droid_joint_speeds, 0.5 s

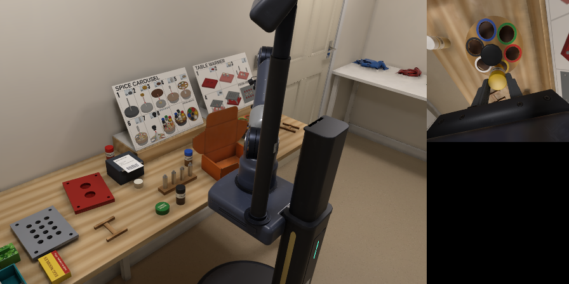R joints 55 57 47 0 76 41, 404 -501 164, -1 0 -100, 99 -10 -1, 36. Torso joints 583. Base. Camera -522 916 902, 57 -65 -50, -73 -68 5

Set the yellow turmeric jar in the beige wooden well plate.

[-0.02, 0.07, -0.06, 0.00, -0.01, 0.02, 0.77, 0.000, 0.000, 0.000, 0.000]
